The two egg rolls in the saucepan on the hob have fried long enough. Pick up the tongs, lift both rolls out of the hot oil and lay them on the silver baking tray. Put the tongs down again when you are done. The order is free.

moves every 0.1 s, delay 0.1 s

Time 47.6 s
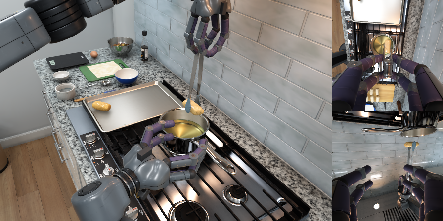C535 R514612381567502574426500567083t522449676i522551676m478551676r478449676e535565260 L530580448498600503583500555016t522517677i522482676m478494670r478507671e437546410

hold
hold
hold
hold
hold
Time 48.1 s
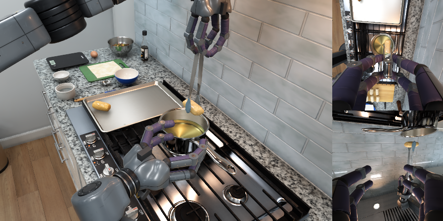C535 R514612381567502574426500567083t522449676i522551676m478551676r478449676e535565260 L530580448498600503583500555016t522517677i522482676m478494670r478507671e437546410

hold
L495499501500499500500
L489499503500498500500
L480499507500498500500
L471499510500497500500
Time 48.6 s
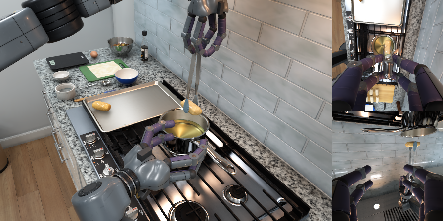C535 R514612381567502574426500567083t522449676i522551676m478551676r478449676e535565260 L527580449498600503583500556016t522517677i522482676m478494670r478507671e434546412

L461499513500496500500
L454500516500496500500
L451500517499496501500
L450500517499495501500i499538479
L451502516500495501500
